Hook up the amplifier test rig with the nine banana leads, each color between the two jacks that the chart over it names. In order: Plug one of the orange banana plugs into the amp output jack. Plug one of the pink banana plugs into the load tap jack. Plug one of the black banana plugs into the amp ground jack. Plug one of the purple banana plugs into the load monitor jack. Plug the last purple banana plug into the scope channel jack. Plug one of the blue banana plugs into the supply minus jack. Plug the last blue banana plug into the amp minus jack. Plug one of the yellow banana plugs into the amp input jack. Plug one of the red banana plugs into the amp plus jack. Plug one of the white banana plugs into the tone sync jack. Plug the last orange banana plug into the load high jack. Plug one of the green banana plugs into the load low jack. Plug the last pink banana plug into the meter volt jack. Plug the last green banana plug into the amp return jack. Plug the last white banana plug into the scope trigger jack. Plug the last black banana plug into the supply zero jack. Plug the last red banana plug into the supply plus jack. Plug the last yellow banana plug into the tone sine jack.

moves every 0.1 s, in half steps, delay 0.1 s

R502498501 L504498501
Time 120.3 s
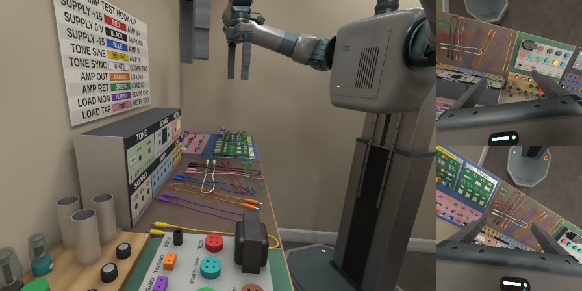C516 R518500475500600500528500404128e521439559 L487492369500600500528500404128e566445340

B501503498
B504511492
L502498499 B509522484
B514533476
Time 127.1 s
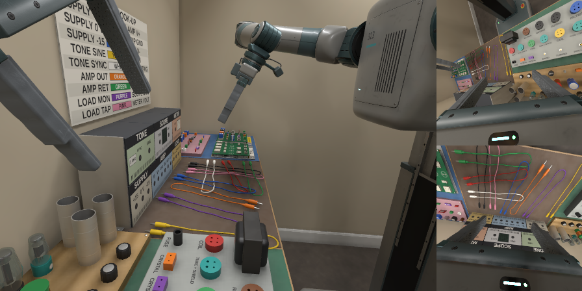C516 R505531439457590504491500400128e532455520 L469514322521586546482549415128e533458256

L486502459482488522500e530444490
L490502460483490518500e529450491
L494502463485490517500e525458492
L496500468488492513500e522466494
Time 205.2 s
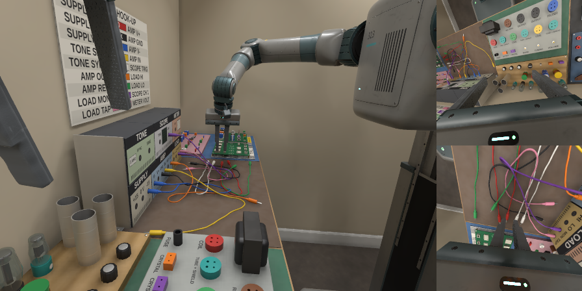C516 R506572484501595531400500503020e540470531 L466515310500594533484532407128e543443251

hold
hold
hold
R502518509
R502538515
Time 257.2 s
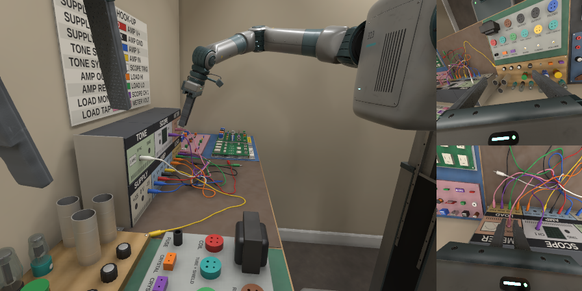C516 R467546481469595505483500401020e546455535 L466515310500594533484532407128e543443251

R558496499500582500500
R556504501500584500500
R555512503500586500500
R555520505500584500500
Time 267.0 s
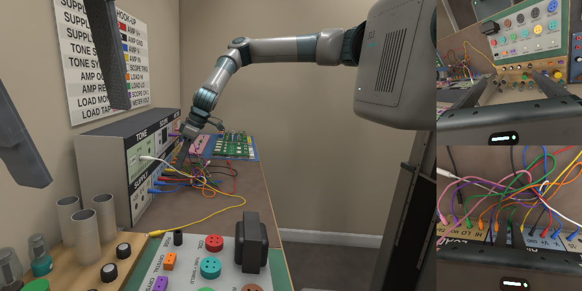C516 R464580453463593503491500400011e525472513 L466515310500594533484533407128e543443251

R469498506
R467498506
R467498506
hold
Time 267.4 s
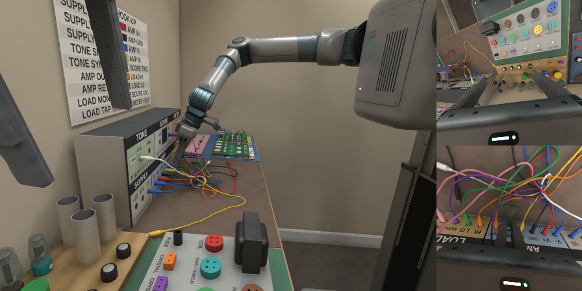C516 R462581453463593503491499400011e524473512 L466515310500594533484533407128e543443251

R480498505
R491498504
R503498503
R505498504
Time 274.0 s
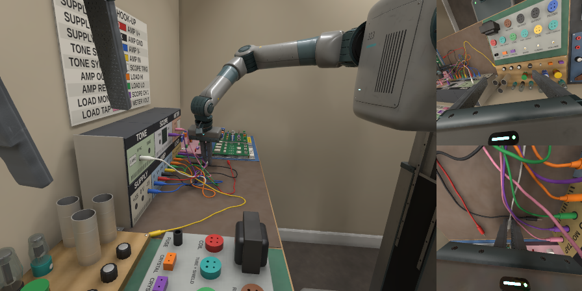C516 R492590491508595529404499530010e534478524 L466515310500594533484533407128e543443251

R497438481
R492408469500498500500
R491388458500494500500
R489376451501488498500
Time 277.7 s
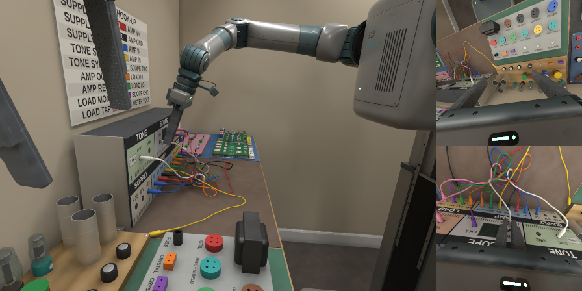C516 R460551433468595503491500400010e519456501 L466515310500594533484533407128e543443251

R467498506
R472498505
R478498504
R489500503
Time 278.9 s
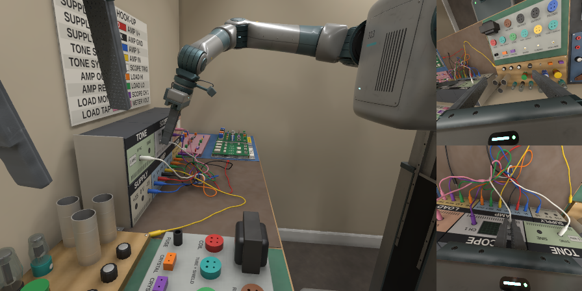C516 R459551433467594503491500400012e519457501 L466515310500594533484533407128e543443251

R504498501500500500500
R506494502
R512476501
R521458508
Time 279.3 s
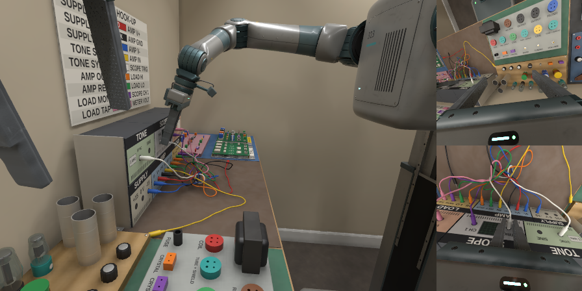C516 R459551433467594503491500400020e519457501 L466515310500594533484533407128e543443251

R539450533
R555458565500498500500e542470566
R567472595501496498500e559476589
R572488613e571486603
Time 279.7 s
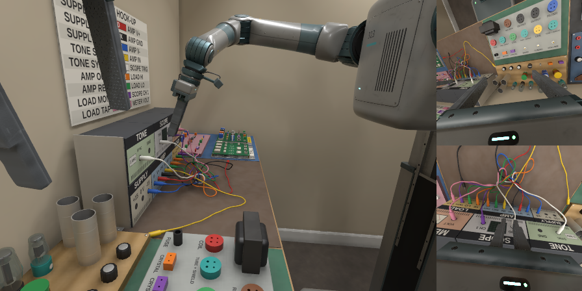C516 R465545439467594503492500400020e523452507 L466515310500594533484533407128e543443251

R573502620501496498500
R570514621501496498500
R566522622501494498500
R564530621
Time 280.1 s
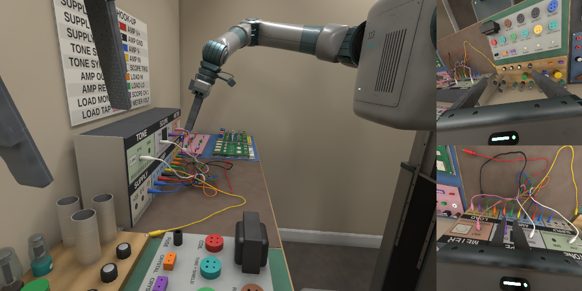C516 R476545457467594502494500400020e536451524 L466515310500594533484533407128e543443251

R558540620501496498500e592530590
R554554614501496498500e586534578
R535576599501496498500e565544557
R518596580e538552535
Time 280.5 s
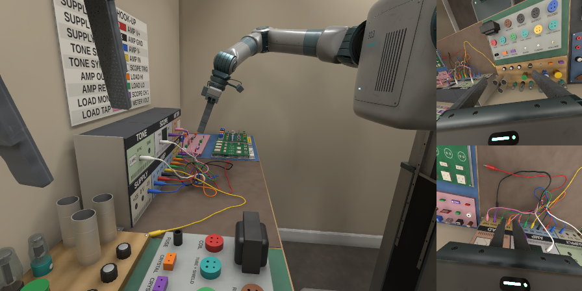C516 R486552476468595501497500400020e551456539 L466515310500594533484533407128e543443251

R502602561501498498500
R496592545e506556510
R496568530e501548504
R499544518e505544505
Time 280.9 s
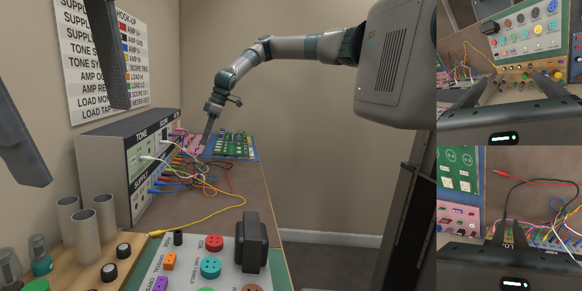C516 R486568486469595500498500400020e557464544 L465515310500594533484532407128e543443251

R501522511
R503510505
hold
hold
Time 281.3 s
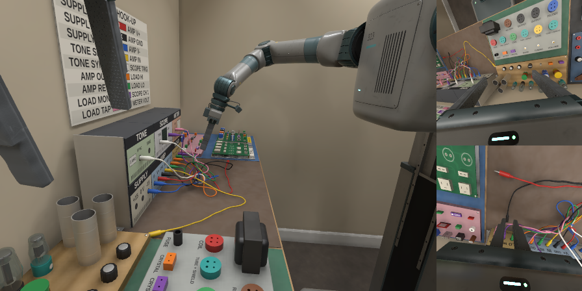C516 R486572488469595500498500400020e558470545 L466515310500594533484532407128e543443251

hold
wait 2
R505498512500496500500
R506502522500494500500
R498524529500494500500
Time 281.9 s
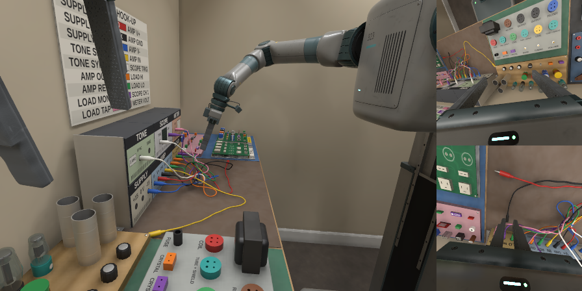C516 R486572489469595500499500400020e558470545 L466515310500594533484532407128e543443251

R491550526500494500500
R483568516
R479572509
R472556494
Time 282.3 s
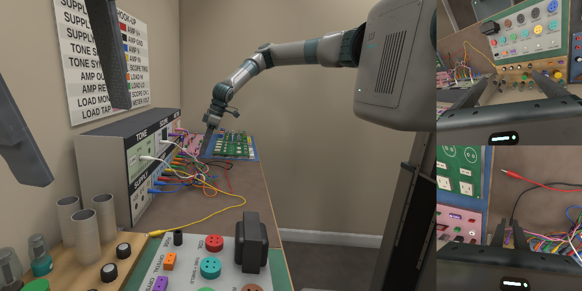C516 R485580492469595499502500400020e559473545 L466515310500594533484532407128e543443251

R469538483
R472524480
R476520481e466512474
R484518489e476510481
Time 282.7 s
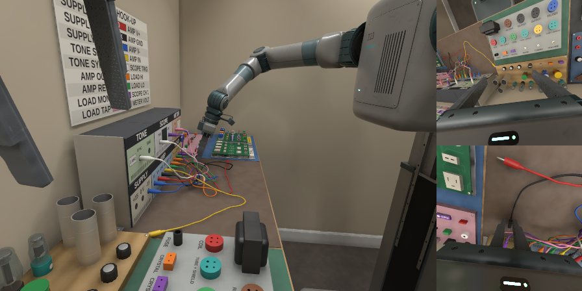C516 R480587490470595499503500400020e553477542 L466515310500594533484532407128e543443251

R489516495e480506484
R494514500
hold
hold
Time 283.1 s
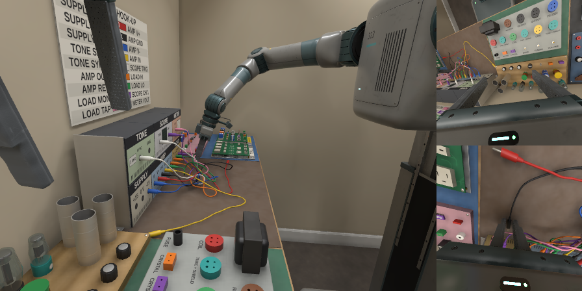C516 R478590489469595499503500400020e550478539 L466515310500594533484532407128e543443251

R502500501
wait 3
R502500501500500500480
hold
hold
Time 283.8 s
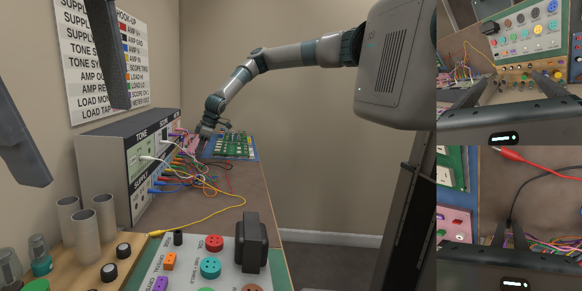C516 R478590490469595499502500400011e550479539 L466515310500594533484532407128e543443251

hold
R506498500
R521494500
R541490501
R557484503
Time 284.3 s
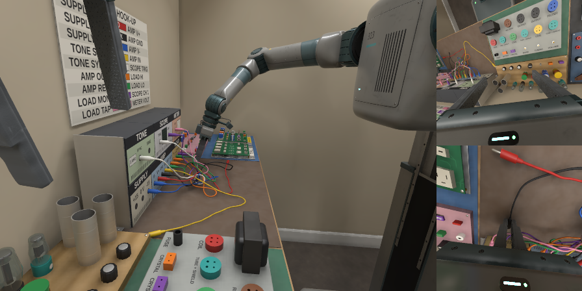C516 R479590489469595499502500400011e550479539 L465515310500594533484532407128e543443251

R563476503
R558450499
R548424490
R536396475e520452516
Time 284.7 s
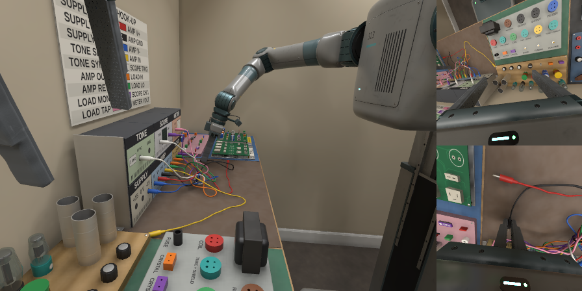C516 R488585489469595499502500400011e557477544 L466515310500594533484532407128e543443251

R529384454500502500500e505444504
R521384433
R515392415
R507406398501502498500
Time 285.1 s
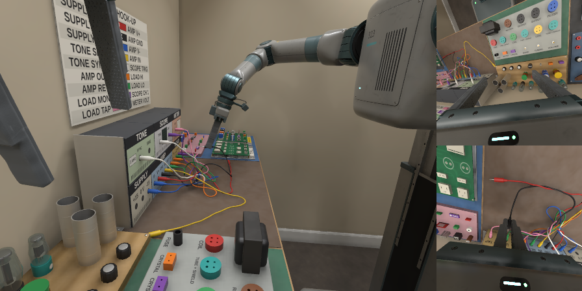C516 R492567482468595499502500400011e560469546 L466515310500594533484532407128e543443251

R498418387500504500500e419456438
R490434377e405460422
R486448372500504500500e399466408
R481460364498504499500e398474397
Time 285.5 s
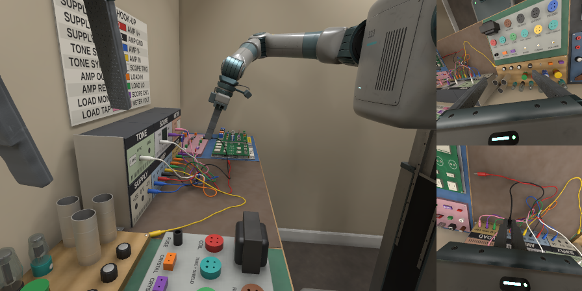C516 R491554464469595500500500400011e549462538 L466515310500594533484532407128e543442251

R478466363498504499500
R476474363498504499500
R474478362
R474482362500504500500
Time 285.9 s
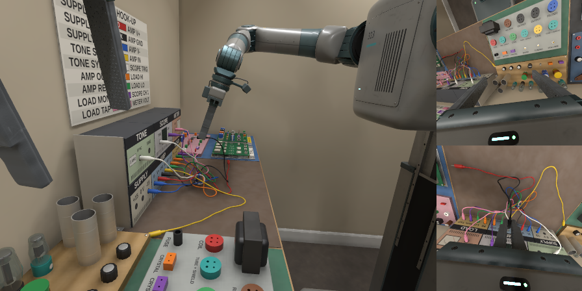C516 R487549442469595501497500400011e532458521 L466515310500594533484532407128e543443251

R471484363e425492367
R471484363499504502500
R471484363498504501500
R471482363498504501500
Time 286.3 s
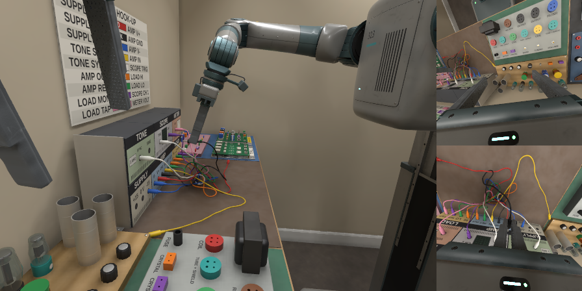C516 R482547419469595502495501400011e519457500 L465515310500594533484532407128e543443251

R471486365498504501500
R467500373
R464520382499504502500
R463552409
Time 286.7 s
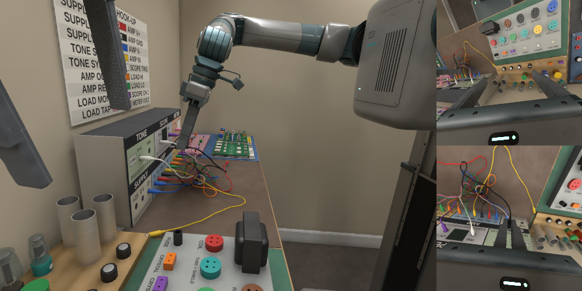C516 R476546398469595502493500400011e511457479 L466515310500594533484532407128e543443251

R459576437
R459596462e489566441
R459602476498500501500e492574454
R461602483e497574460 Le493502504
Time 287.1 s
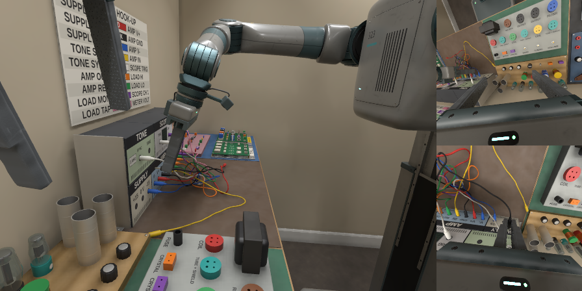C516 R469558387469595503492501400011e508465465 L466515310500594533484532407128e543443251

R467592491
R477568514
R489544540
R493532550
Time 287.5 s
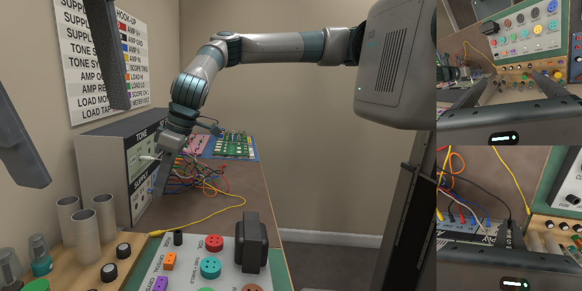C516 R463572386469595503491500400011e507476460 L465515310500594533484533407128e543443251

R494534544
R493536527
R492532512
R495520503
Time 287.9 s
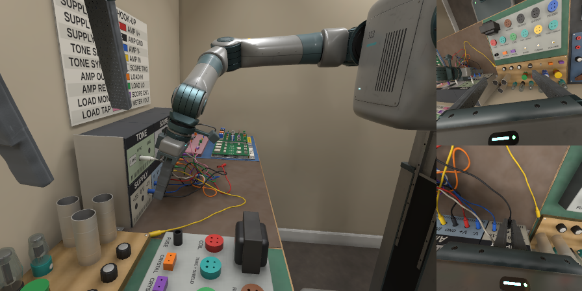C516 R462578392469595502492500400011e508479465 L466515310500594533484532407128e543443251

R498510501
hold
hold
hold
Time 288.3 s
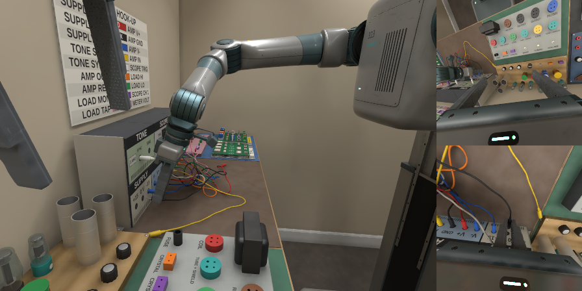C516 R461580392469595502492500400011e508481465 L466515310500594533484533407128e543443251

hold
R502498501
hold
R500498500
R498498501501500498500
R493498502
R486498505
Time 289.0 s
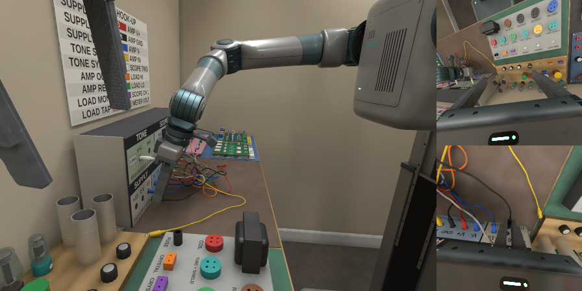C516 R461580392469595502492500400011e508481465 L466515310500594533484533407128e543443251

R481498503
R476498504
R474496503
R470496504
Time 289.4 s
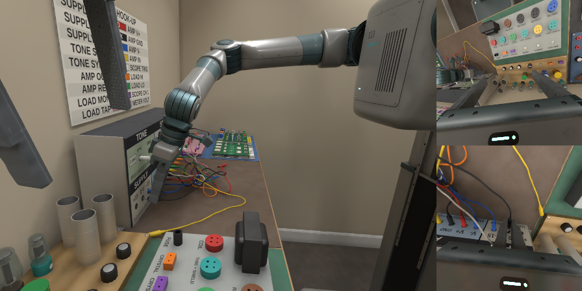C516 R458580393470595503491500400011e508482464 L466515310500594533484533407128e543443251

R468496504
R468496504501500498500
R470496504
R474496503
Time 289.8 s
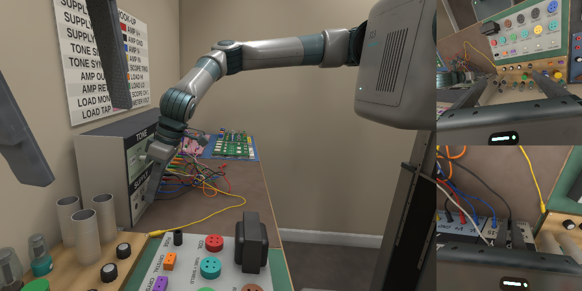C516 R455580393470595502492500400011e508483463 L466515310500594533484532407128e543443251

R485496502
R498496501
R504496501
R506496502
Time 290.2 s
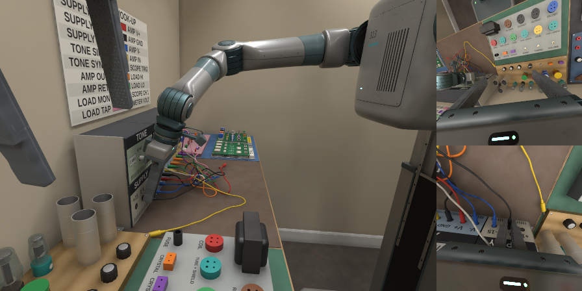C516 R455580393471596502492500400011e508483463 L466515310500594533484532407128e542443252

hold
hold
hold
hold
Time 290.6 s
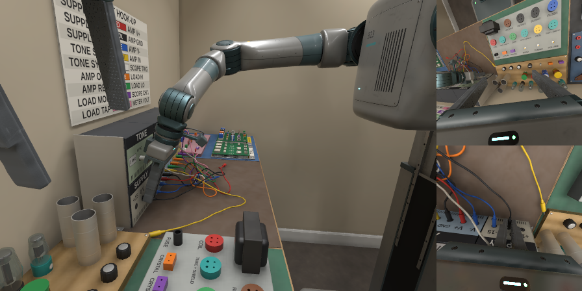C516 R455580393469595502491500400011e508482463 L465515310500594533484533407128e543443251

R504496501501500498510
hold
hold
hold
